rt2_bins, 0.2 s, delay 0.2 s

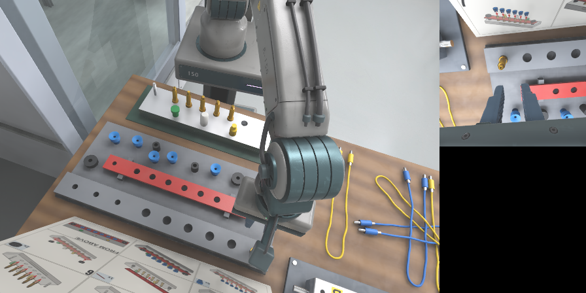R 653 167 102, -1 0 -100, -14 -99 0, 24. Camera 812 80 588, -53 -2 -85, -18 98 9

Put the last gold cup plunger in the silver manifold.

0 132 129 126 128 128 128 200
